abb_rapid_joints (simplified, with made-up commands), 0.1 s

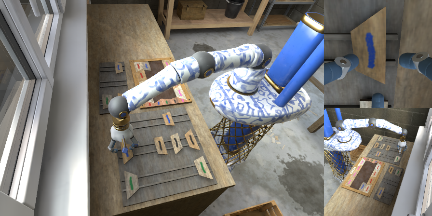R joints -15 76 -3 37 3 67 43, 691 158 36, 1 0 -100, 87 -50 1, 62, tips 0 -36 147, 33 19 146, -37 21 146. Torso joints 577. Base. Camera 702 587 781, -23 -61 -76, -96 25 10
MoveAbsJ [-15.2,75.6,-3.4,36.8,3.2,67.3,42.9], v10, fine, tool0;
g_MoveTo 61.8;
Set_thumb [0.0,-35.8,146.5];
Set_index [33.0,19.1,146.2];
Set_middle [-37.2,21.3,146.2];
Set_torso [577.1];
Set_base [0.0,0.0,0.0];

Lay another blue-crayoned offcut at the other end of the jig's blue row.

MoveAbsJ [-15.2,75.6,-3.5,36.7,3.3,67.2,43.0], v10, fine, tool0;
g_MoveTo 61.7;
Set_thumb [0.0,-36.3,146.6];
Set_index [32.5,19.7,146.4];
Set_middle [-37.2,21.3,146.1];
Set_base [0.0,0.1,0.0];
